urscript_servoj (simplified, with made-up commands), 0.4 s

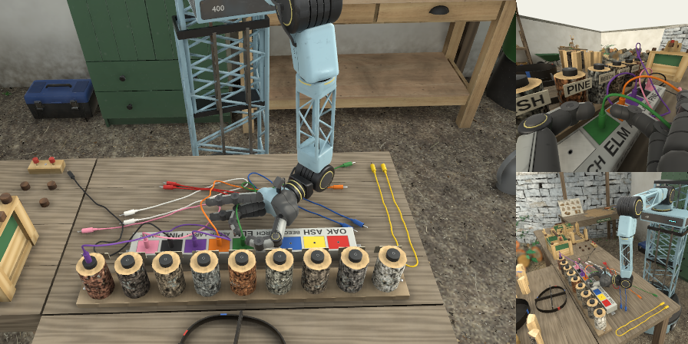R joints -7 84 3 95 68 -86 88, 740 -148 880, 48 -87 -11, -88 -48 -1, 23, tips 0 -23 158, 30 122 159, 0 23 160, -30 121 160. Torso joints 717. Camera 1418 -291 1751, -70 19 -69, 28 96 -1
servoj([-0.1156, 1.4590, 0.0577, 1.6604, 1.1944, -1.5017, 1.5357])
rq_move(217)
set_thumb([0.000, -0.023, 0.158])
set_index([0.030, 0.122, 0.159])
set_middle([0.000, 0.023, 0.160])
set_ring([-0.030, 0.121, 0.160])
set_torso([0.717])

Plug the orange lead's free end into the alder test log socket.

servoj([-0.1179, 1.4598, 0.0597, 1.6583, 1.1969, -1.5034, 1.5338])
rq_move(218)
set_thumb([0.000, -0.024, 0.158])
set_index([0.030, 0.125, 0.156])
set_middle([0.000, 0.022, 0.161])
set_ring([-0.030, 0.125, 0.157])
